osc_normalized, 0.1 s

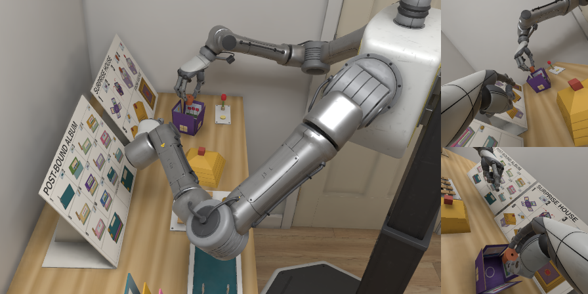R 703 -88 138, 5 9 -99, 46 88 10, 24, tips 15 29 134, 25 70 135, 7 69 135, -11 47 61. L 634 195 133, 28 -42 -86, -48 72 -51, 0, tips 27 -85 102, 31 -119 131, 5 -43 70, -11 -41 64. Base. Camera -62 1054 975, 38 -70 -61, -85 -52 6

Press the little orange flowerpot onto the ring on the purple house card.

[0.000, 0.000, 0.000, 0.000, 0.000, 0.000, 0.82, -0.003, 0.004, -0.006, 0.000, 0.000, 0.000, 0.000, 0.000, 0.000, 0.000, 0.000, 0.000, 0.000, 0.000, 0.000, 0.000, 0.000, 0.000, 1.00, 0.000, 0.000, 0.000, 0.000, 0.000, 0.000, 0.000, 0.000, 0.000, 0.000, 0.000, 0.000, 0.000, 0.000, 0.000]
